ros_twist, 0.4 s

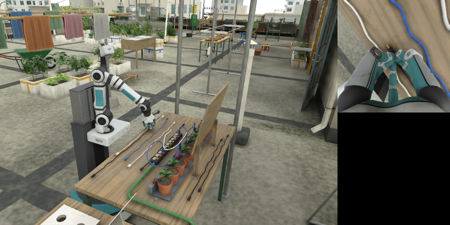R 368 209 25, 0 37 -93, 0 -93 -37, 6, tips 0 -9 142, 7 -2 141, 9 8 144, -9 8 144, -7 -2 141. Base. Camera 1269 -1428 983, -38 83 -40, 91 42 3

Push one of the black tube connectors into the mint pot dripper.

twist: {linear: {x: -0.001, y: 0.000, z: -0.005}, angular: {x: 0.00, y: 0.00, z: 0.00}}
gripper: {position: 0.000}
thumb: {thumb_x: 0.000, thumb_y: -0.050, thumb_z: 0.036}
index: {index_x: 0.062, index_y: -0.015, index_z: 0.061}
middle: {middle_x: 0.032, middle_y: 0.049, middle_z: 0.063}
ring: {ring_x: -0.032, ring_y: 0.049, ring_z: 0.061}
little: {little_x: -0.061, little_y: -0.015, little_z: 0.058}
cmd_vel: {linear: {x: 0.000, y: 0.000}, angular: {z: 0.000}}
